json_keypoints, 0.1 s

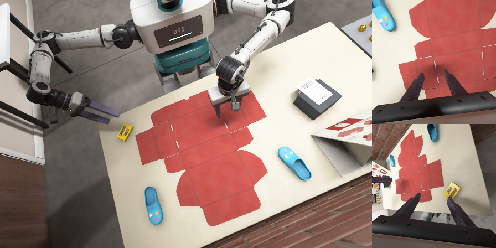R 380 -383 969, 21 57 -79, -23 -76 -61, 88. L 505 79 939, 0 -1 -100, 3 -100 1, 65. Base. Camera 846 -60 1673, -42 -4 -91, 27 95 -17
{"right": {"points": [355.2, -451.2, 1064.2, 392.4, -341.6, 1001.7, 367.5, -423.7, 936.1]}, "left": {"points": [505.5, 80.1, 1058.6, 506.2, 37.2, 938.8, 504.1, 121.7, 938.3]}, "base": [0.0, 0.0, 0.000]}

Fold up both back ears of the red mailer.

{"right": {"points": [396.3, -457.6, 1022.1, 433.5, -344.3, 985.4, 419.6, -378.6, 928.4]}, "left": {"points": [538.2, 122.8, 1033.6, 538.7, 100.3, 913.5, 536.7, 145.9, 913.7]}}
